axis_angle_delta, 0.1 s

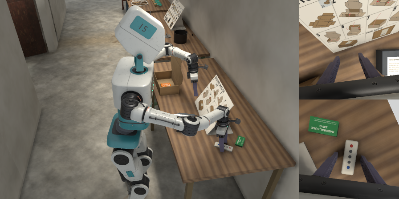R 593 -90 836, 17 -6 -98, -36 -93 0, 73. L 424 270 982, 17 0 -98, 1 -100 0, 60. Base. Camera 254 -1269 2039, -8 80 -60, 100 9 -1

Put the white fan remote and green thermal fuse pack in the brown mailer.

right position: 0.0 0.0 0.0; gripper: 6.7
left position: 0.0 0.0 0.0
base: 0.0 0.0 0.0
